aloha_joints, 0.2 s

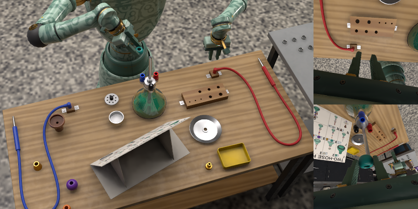R joints 104 42 -68 120 120 -90 -133, 454 -62 416, 29 53 -80, -87 49 1, 34. L joints 81 59 -64 111 130 -128 -96, 462 304 252, 0 0 -100, -18 -98 0, 22. Torso joints 289. Base. Camera 1534 -367 1719, -51 19 -84, 31 95 3
[1.411, 1.038, -1.122, 1.940, 2.275, -2.236, -1.667, 0.20, 1.808, 0.740, -1.179, 2.099, 2.097, -1.562, -2.327, 0.31, 0.289, 0.000, 0.000, 0.000]

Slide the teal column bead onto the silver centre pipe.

[1.411, 1.039, -1.122, 1.940, 2.275, -2.235, -1.667, 0.20, 1.792, 0.731, -1.167, 2.097, 2.081, -1.549, -2.360, 0.27, 0.289, 0.000, 0.000, 0.000]
